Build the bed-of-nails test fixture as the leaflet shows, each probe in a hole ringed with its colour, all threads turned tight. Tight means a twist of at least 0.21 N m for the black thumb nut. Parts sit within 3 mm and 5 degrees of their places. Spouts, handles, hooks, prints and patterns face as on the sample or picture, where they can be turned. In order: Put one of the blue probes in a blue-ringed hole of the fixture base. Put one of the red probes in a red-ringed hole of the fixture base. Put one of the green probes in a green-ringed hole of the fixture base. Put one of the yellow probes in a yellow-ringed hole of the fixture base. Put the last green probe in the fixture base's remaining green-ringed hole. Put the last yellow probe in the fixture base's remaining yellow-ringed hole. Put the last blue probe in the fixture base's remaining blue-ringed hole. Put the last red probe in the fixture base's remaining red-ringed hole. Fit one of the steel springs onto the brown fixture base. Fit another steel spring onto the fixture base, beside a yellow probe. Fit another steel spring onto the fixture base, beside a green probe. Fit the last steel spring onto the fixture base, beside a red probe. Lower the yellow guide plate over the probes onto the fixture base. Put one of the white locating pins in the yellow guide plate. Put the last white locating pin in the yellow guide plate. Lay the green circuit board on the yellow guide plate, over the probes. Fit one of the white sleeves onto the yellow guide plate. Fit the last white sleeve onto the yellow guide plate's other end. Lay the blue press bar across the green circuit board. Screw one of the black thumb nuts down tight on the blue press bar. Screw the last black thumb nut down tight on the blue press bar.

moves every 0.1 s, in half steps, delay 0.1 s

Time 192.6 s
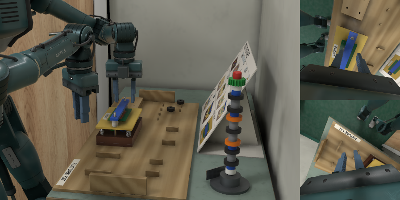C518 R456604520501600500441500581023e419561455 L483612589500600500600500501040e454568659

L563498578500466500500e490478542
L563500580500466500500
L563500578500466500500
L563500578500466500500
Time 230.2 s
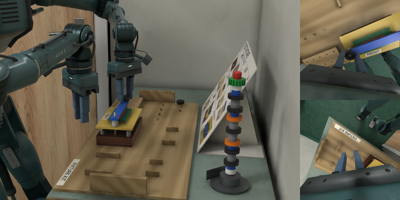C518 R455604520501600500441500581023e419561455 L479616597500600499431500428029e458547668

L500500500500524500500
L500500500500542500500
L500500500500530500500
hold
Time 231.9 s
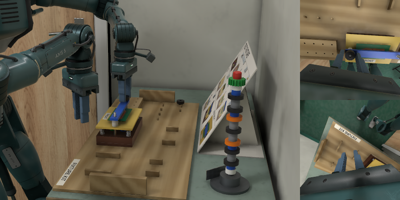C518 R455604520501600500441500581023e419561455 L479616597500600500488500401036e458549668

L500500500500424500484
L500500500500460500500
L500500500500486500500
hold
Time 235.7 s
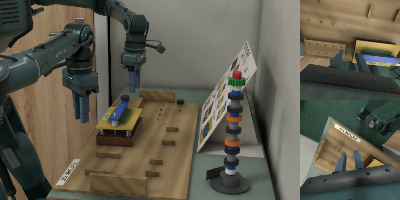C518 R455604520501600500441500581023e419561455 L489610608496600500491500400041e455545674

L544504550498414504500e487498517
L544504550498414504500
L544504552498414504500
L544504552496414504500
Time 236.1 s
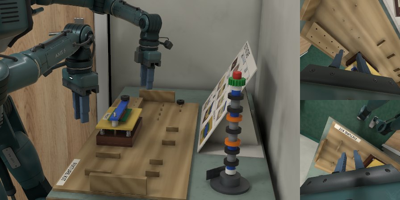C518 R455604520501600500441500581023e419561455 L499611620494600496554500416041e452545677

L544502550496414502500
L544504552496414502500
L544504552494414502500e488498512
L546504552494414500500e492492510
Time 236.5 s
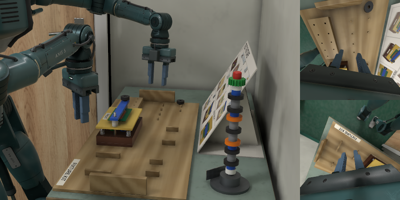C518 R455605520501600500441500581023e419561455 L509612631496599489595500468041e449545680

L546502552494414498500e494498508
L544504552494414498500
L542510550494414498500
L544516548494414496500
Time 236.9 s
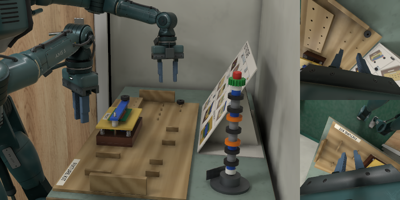C518 R455604520501600500441500581023e419561455 L519613643506599484595500533041e448546682

L538524543496420496500
L531530537498434496500
L525540529498460498500
L521546521
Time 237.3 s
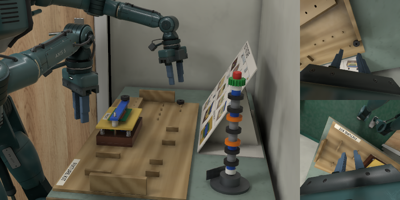C518 R455604520501600500441500581023e419561455 L526619652516598487563500577041e448549680

L515552515e513516479
L508552512
L504540506
L502528502
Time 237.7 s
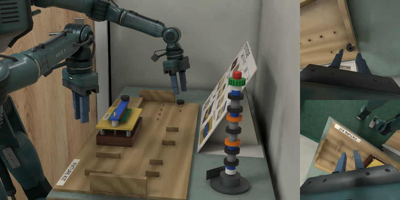C518 R456604520501600500441500581023e419561455 L529630655516598487562500579041e450553676

L500514500
hold
L500500500
hold
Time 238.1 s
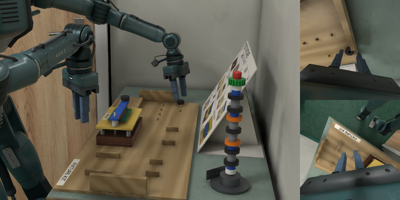C518 R455604520501600500441500581023e419561455 L529633655516598487562500579041e451554676

hold
L500510500
L500522498
L500524496
L502518498
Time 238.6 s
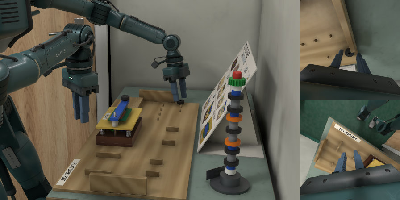C518 R455604520501600500441500581023e419561455 L529636655516598487562500579041e451556674

L500512498
L500504500
hold
L500500500500500500479
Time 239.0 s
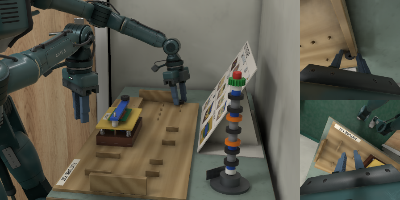C518 R455604520501600500441500581023e419561455 L529638655516598487562500579041e451556673

L500500500
hold
hold
hold
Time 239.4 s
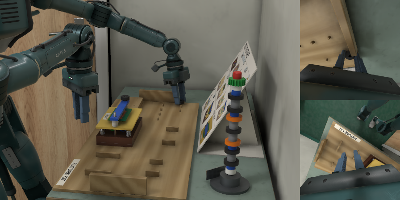C518 R455604520501600500441500581023e419561455 L529638655516598487562500579027e452556673

hold
R498490492 L500484500500500500490
R497482478 L498466498
R492488448 L496440492
R487496422 L491420482
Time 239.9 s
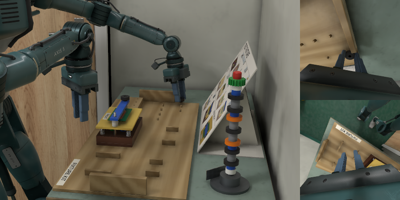C518 R455602517501600500441500580023e415558451 L529633654516598487562500579027e450553676

R485500415 L483414471
R487502424 L476422457e489462524
R492510450 L470436443
R497516476 L461450433
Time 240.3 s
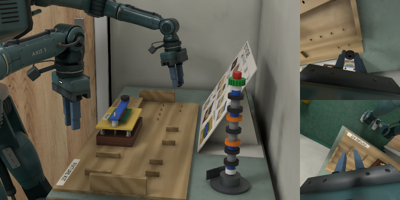C518 R452602499501600500441500581023e402552442 L525615647517598488562499579027e448545682

R500512492 L457466426
L455478422
R500502500 L455486418
L455492418
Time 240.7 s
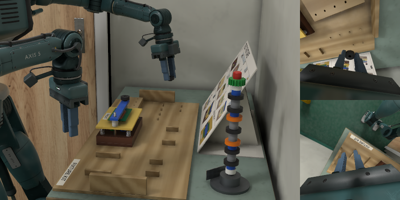C518 R452604498501600500441500581023e401552442 L516608630517598488562499579027e448544682

L453496416e517498483
L453496416e521502477
L453494414e525506471
L453496418
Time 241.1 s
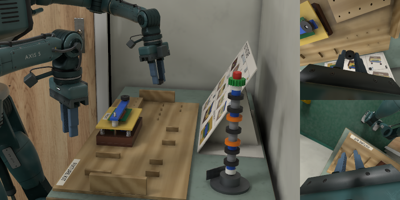C518 R452605498501600500441500581023e401552442 L504606609517598488562499579027e452545677

L455496418
L455496416
L455496416
L453494416
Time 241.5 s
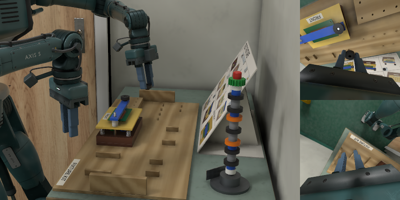C518 R452605498500600500441500581023e401552442 L495605593517598488562499579027e458548668

L453494416e534506439
L455496416
L455496416
L455494420
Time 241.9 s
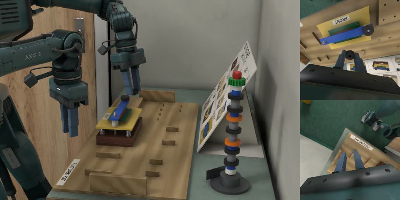C518 R452605498500600500441500581023e401552442 L485604574517598487562500579027e465550653

L459496428
L466500439
L478508461
L491514482
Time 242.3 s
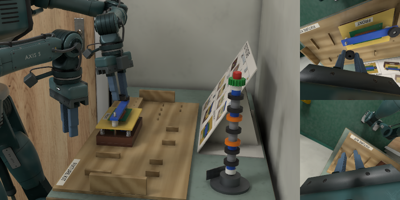C518 R452605498501600500441500581023e401552442 L476604559517598487561500579027e468552641

L498514494
L498510500
hold
L500502500
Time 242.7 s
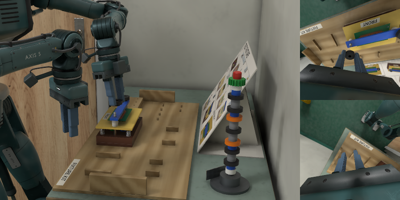C518 R452605498501600500441500581023e401552442 L475606558516598487562500579027e468554640

hold
hold
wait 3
L494510506
L486522511
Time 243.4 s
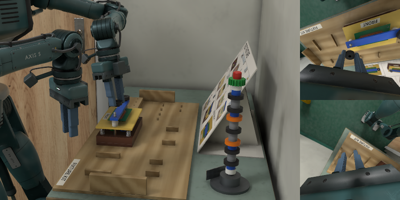C518 R452605498501600500441500581023e401552442 L475607558517598487562500579027e468554641

L488524506
L494522502e498504500
L498520502
L500514500
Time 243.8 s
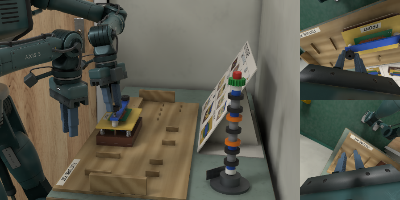C518 R452605498501600500441500581023e401552442 L473612559517598487562500579027e467556642

L500512500
L500508500
hold
L500502502
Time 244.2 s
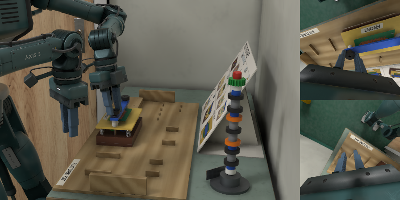C518 R452605498501600500441500581023e401552442 L473614559517598487562500579027e467557641

hold
hold
L500502502502500500511
hold
hold
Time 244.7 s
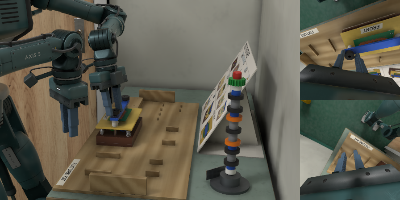C518 R452605498501600500441500581023e401552442 L473614560517598488562499579038e467557641

hold
L500498498500490502500
L500498498500474504500
L500500500502460504500
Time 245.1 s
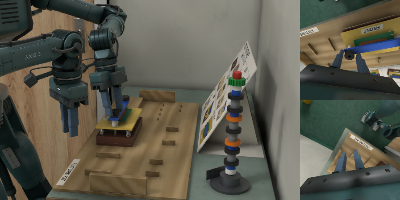C518 R452605498501600500441500581023e401552442 L473614559516598490554500584038e467557640

L500500500502452504500
L502498500502442506500
L500498500502430510500e497514476
L500500500500422510500
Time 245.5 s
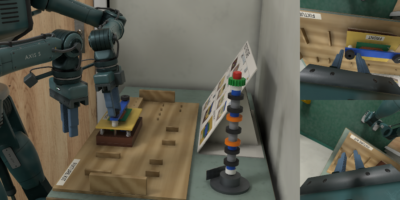C518 R452605498501600500441500581023e401552442 L474614559513599498512500599038e466560636

L500500498498418510500
L500500500496418510500e494518488
L500498500496420508500
L500498500496430508500
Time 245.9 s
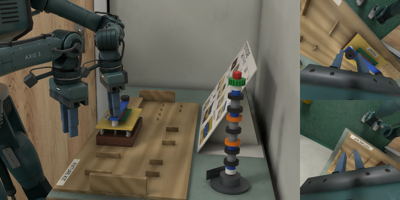C518 R452605498500600500441500581023e401552442 L473614559504600503447500585038e464565633

L500500500496446506500
L500500500496456504500
L500500500496462502500
L500500500496472502500
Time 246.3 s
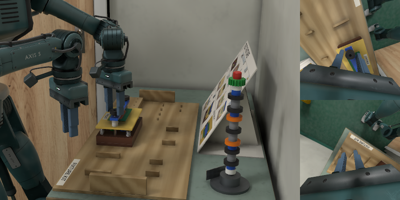C518 R452605498501600500441500581023e401552442 L473614559501600501424500565038e463568633

L500500500498486500500
hold
hold
hold
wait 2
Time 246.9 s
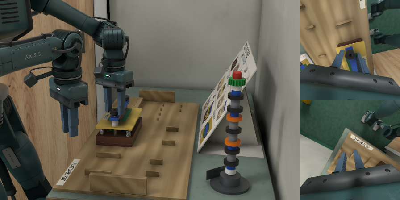C518 R452605498501600500441500581023e401552442 L473614559501600500420501560038e462569633

L498500500498502502482
hold
L500500502
hold
hold
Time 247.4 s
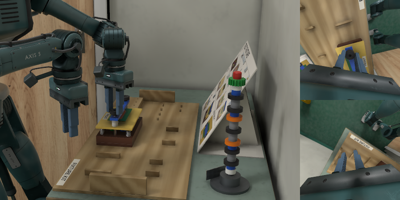C518 R452605498501600500441500581023e401552442 L473614559500600499421500561027e462569634

hold
L500500500500500500490
L500502500
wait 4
L500502502500546500500
L500502502500592500500e514472505
L500502502502606498500
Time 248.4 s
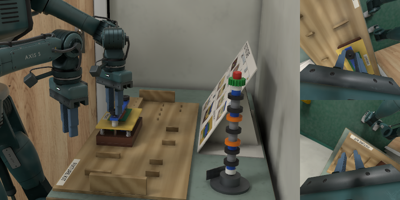C518 R452605498501600500441500581023e401552442 L473614559499600499445501584027e464566634

L500502502500608498500
L500502502500610500500
L500502502500610500500
L500502502500608498500e512472502
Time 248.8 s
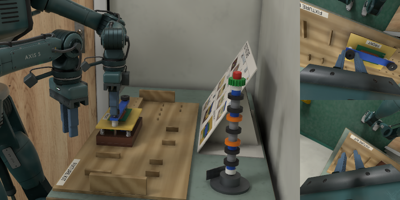C518 R452605498501600500441500581023e401552442 L473614559499600499525501597027e466561635

L500502502500610498500
L500502502500610500500
L500502502500608500500
L500502502500610498500
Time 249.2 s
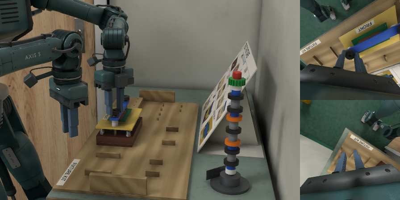C518 R452605498501600500441500581023e401552442 L473614559500600499593501538027e468556635

L500502502500610498500e508476500
L500502502500608500500
L500502502502610500500
L500502502500608498500
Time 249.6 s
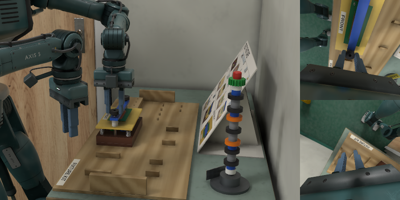C518 R452605498501600500441500581023e401552442 L473614559499600499594500467027e469552635

L500504502500610498500
L500504502500608498500e506478496
L500502502500610498500
L500502502500610498500
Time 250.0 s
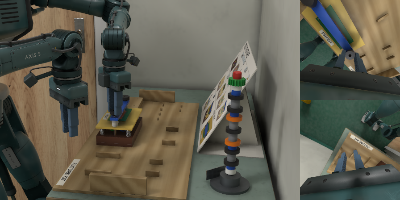C518 R452605498501600500441500581023e401552442 L473614559499600499539499408027e470547634

L500502502500610498500
L500502502500610498500
L500502502500610498500
L500502502500610498500e504482496
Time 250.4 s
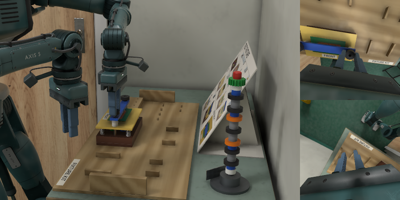C518 R452605498501600500441500581023e401552442 L473614559500600499459499409027e471545634

L500502502500606498500
L500502504500590500500
L500502504500570500510
L500502504500542500509
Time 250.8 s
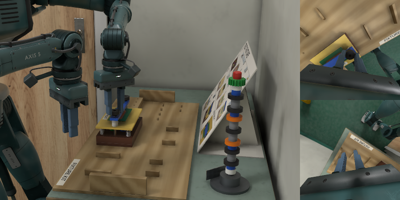C518 R452605498501600500441500581023e401552442 L473614559500600500411500455030e472542633

L502502500500518500500
L500500498500506500500
hold
hold
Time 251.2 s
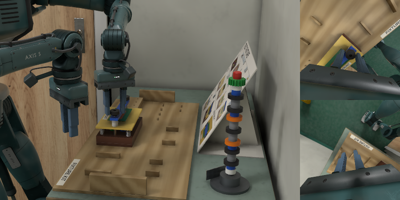C518 R452605498501600500441500581023e401552442 L473614560500600500407499463036e472542633

hold
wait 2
L500500500500454500500
L500500500500408500500
L500500500500392500500e498508502
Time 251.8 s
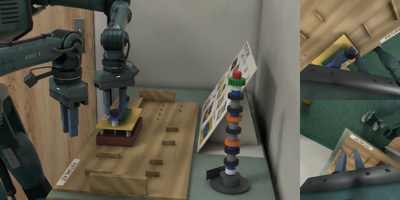C518 R452605498501600500441500581023e401552442 L473614560500600499432499427036e471544634

L500500500500390500500
L500500500500392500500
L500502500500392500500
L500500500500392500500
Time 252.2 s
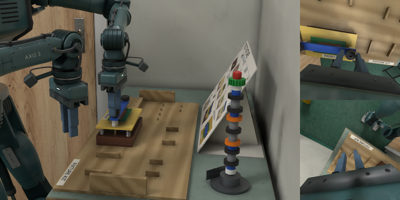C518 R452605498501600500441500581023e401552442 L473614559500600499498499400036e471547634

L500500500500390500500e498510500
L500500500500390500500
L500500500500392500500
L500500500500392502500
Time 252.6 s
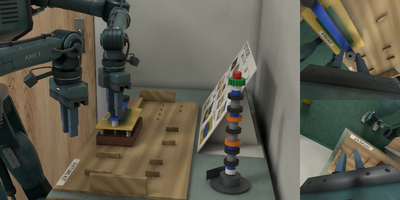C518 R452605498501600500441500581023e401552442 L473614560500600499572499431036e470550635

L500500500500390502500
L500500500500392500500e496512500
L500500500500392500500
L500500500500392500500
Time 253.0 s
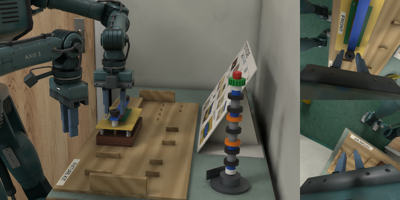C518 R452605498501600500441500581023e401552442 L473614559500600499600500507036e469553635

L500502500500392500500
L500500498500392500500
L498500498500392502500e494516498
L500500500500392502500
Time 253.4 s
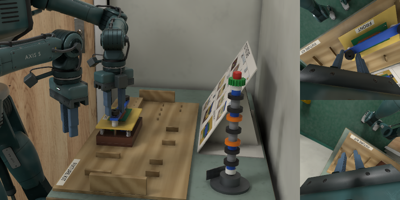C518 R452605498501600500441500581023e401552442 L473614559500600499562501579036e467558635

L500500500500392500500
L500500500500392500500
L500500500500392500500
L500500500500392500500e490522498
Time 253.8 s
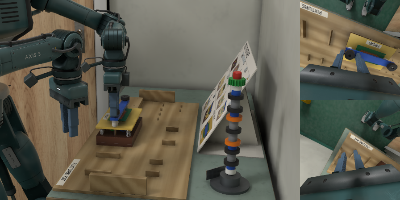C518 R452605498501600500441500581023e401552442 L473614560500600499484501599036e465564634

L500500498500390500500
L500500498500390500500
L498500500500396500500
L500500500500420500500e492516498
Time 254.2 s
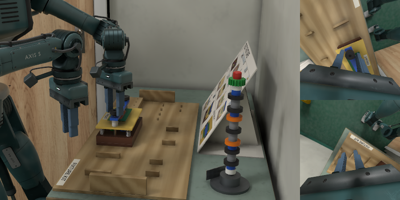C518 R452605498501600500441500581023e401552442 L473614559500600499417500555036e462570633

L500500500500450500484
L500500500500472500500
L500500500500486500500
hold
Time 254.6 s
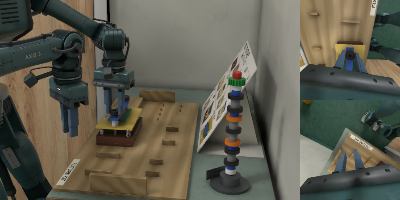C518 R452605498501600500441500581023e401552442 L473614559500600499405500531027e461571633

hold
L500500500500546500500
L500500500500592500490
L500500500500608500500
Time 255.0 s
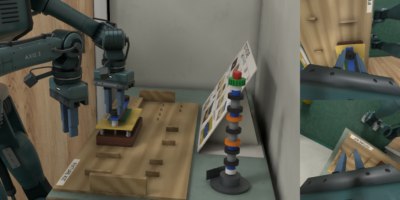C518 R452605498501600500441500581023e401552442 L473614559500600499421500561027e462569633

L500500500500610500500e516468507
L500500502500610500500
L500500502500608500500
L500500502500608498500
